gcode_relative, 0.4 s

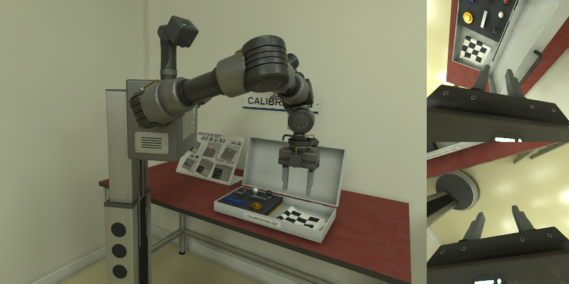R 518 -222 259, 1 1 -100, 91 -42 1, 60. L 550 263 389, 1 -3 -100, 27 96 -2, 35. Base. Camera 370 -1086 553, -13 97 -19, 99 13 3

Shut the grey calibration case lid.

T1 G91 G1 X0.3 Y-6.5 Z1.9 A-0.1 B0.5 C0.0 S60.2
T2 G91 G1 X31.2 Y66.3 Z-10.4 A1.1 B0.5 C-7.3 S35.3
